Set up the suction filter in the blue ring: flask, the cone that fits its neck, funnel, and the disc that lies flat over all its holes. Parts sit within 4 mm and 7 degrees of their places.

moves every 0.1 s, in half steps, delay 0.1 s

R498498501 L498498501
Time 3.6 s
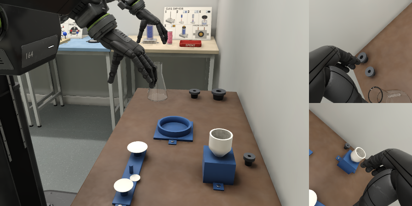C524 R487551393500600500599500483081t513490603i518589604m503590605r489590602l476588586e420493336 L497549499500600500401500517081t513510603i518411604m503410605r489410602l476412586e444507573

hold
Li501500500r500509501l500502501
R497500499 Lm501500500r500536496l502520506
Li502500500m502500500r502553473l505545497
Lr502543457l506551473
L497500499r502520462l503531461
Lr501503481l502510471
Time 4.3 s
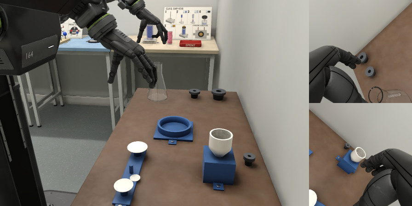C524 R487552393500600500599500483081t513490603i518589604m503590605r489590602l476588586e420493336 L497549499500600500401500517081t513510603i520411604m505410605r491464577l481458582e444507573

Ll500500487
Li500501500r500499496l501500495
R501492491 L501508504t500494501i500509501m500506500
R505482477 L506524511t500489501i500514501m500512500
R511468456 L515544518t500488501i500514500m500512500
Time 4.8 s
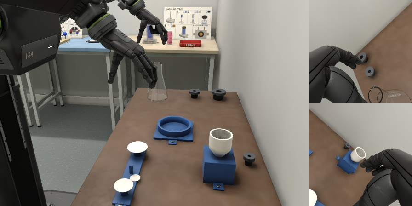C524 R487551393500600500599500483081t513490603i518589604m503590605r489590602l476588586e420493336 L497549499500600500401500517081t513509604i520414605m505412605r492466556l482467551e444507573

R516456440 L520562527t500489500i500505500m500511500
R515454438 L522564526t500495500i500503500m500505500
R514460447 L517556524t500499500m500501500
R509472463 L510538518t500489500i500507500m500504500r500500499l500500499
L505520509t500498500i500501500m500502500r500501500l500500499
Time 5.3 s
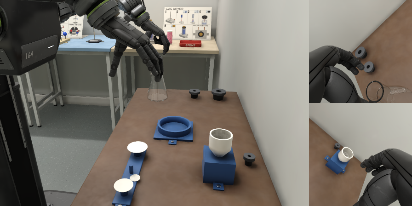C524 R490543382500600500599500483081t513490603i518589604m503590605r489590602l476588586e413495332 L501561504500600500401500517057t513496605i520427605m505426605r492466556l482467550e442512575

Lt500490500i500505500m500506500r500500499
Lt500503500i500498500m500499500r500500501l500500501
Li500498500m500499500
hold
hold
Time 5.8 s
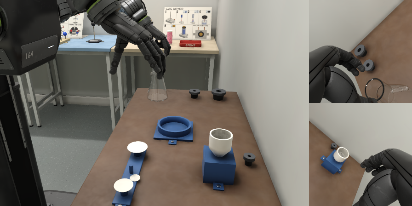C524 R491542379500600500599500483081t513490603i518589604m503590605r489590602l476588586e412496332 L502564505500600500401500517050t513491605i520430605m505428605r492466556l482467550e441513575

Lr500500499
R496498499 L496498501
L496496501
hold
hold
R498498501
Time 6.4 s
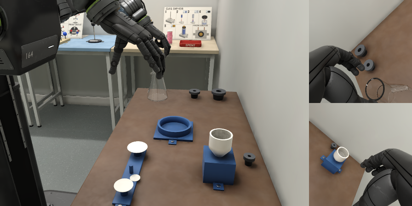C524 R491542379500600500599500483081t513490603i518589604m503590605r489590602l476588586e411496332 L502563505500600500401500517052t513493605i520428605m505428605r492466555l482467550e441513575

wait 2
L497518499
L499536498
L499550498
L499550498
L497544499
L497534499
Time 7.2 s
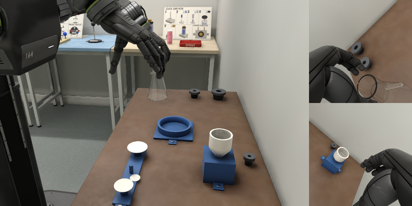C524 R491541379500600500599500483081t513490603i518589604m503590605r489590602l476588586e411496332 L502571505500600500401500517052t513493605i520428605m505428605r492466555l482467550e442515574

L498520501
L498508501
hold
Lt500498500i500503500m500503500
Lt500496500i500505500m500505500
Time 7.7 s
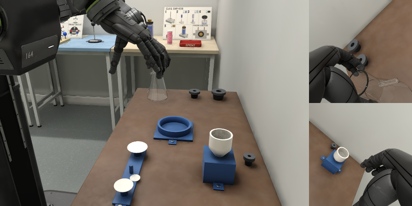C524 R491541379500600500599500483081t513490603i518589604m503590605r489590602l476588586e411496332 L502575505500600500401500517052t513493605i520429605m505428605r492466555l482467550e443516574

Lt500496500i500505500m500505500
Lt500496500i500505500m500505500
Lt500496500i500505500m500505500
Lt500496500i500505500m500505500
Lt500496500i500505500m500502500
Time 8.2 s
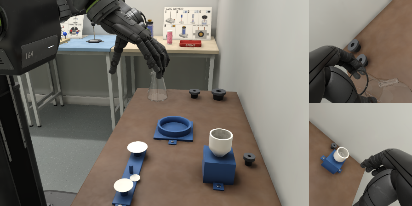C524 R491541379500600500599500483081t513490603i518589604m503590605r489590602l476588586e411496332 L502575505500600500401500517039t513487605i520436605m505436605r492466555l482467550e443516574

Lt500496500i500505500m500499500
Lt500493499m500504499l500500499
Lt502476493i499512497m500513496r500500498l500500498
Lt504461484i498520493m499520492
Lt505458480i497522492m499521491r500500497l501500498
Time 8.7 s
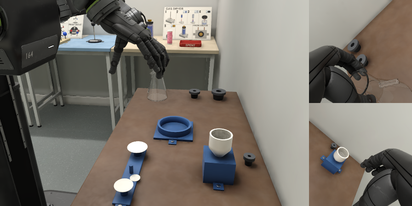C524 R491541379500600500599500483081t513490603i518589604m503590605r489590602l476588586e411496332 L502575505500600500401500517033t513484604i520440605m505438605r492466554l482467549e443516574

Lt505457480i497524492m499523491l501499498
Lr500500498
Lr500500498l500500498
Lt504457479i496524491r500500498l500500498
Lt504460481i496522492m501521491r500500498
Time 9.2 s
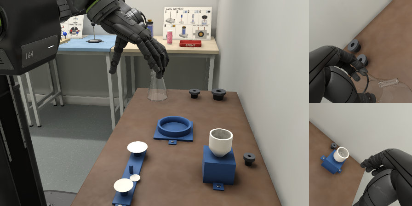C524 R491541379500600500599500483081t513490603i518589604m503590605r489590602l476588586e411496332 L502575505500600500401500517031t513483605i521440605m503439605r492466551l482467546e443516574

Lt503467487i497518494m502517494r500500498l500500498
Lt502468488m502516494r500499498
L498486501l500499498
L497462499t502466487m500517494
L501440483499502498500e508474493
